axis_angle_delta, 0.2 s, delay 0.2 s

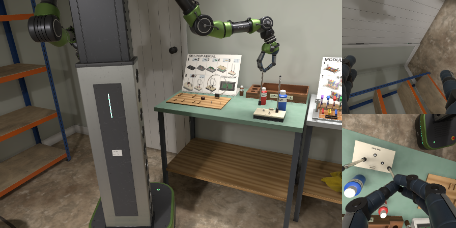R 196 -771 1012, -8 25 -96, 11 96 25, 0, tips 0 -8 145, 12 1 144, -12 9 146. L 316 221 1080, 87 0 -50, -50 0 -87, 126, tips 0 75 145, 12 -74 147, -12 -74 147. Base. Camera -1282 -335 1367, 93 6 -37, 4 -100 -6

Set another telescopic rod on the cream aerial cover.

right position: -1.4 -1.3 -0.8; gripper: 0.0; thumb: 0.0 0.9 -0.4; index: 0.0 -0.3 -0.2; middle: 0.0 -1.3 -0.6
left position: 0.0 0.0 0.0; rotation: -0.89 0.45 0.04 0.1; thumb: 0.0 0.0 0.0; index: 0.0 0.0 0.0; middle: 0.0 0.0 0.0
base: 0.0 0.0 0.0
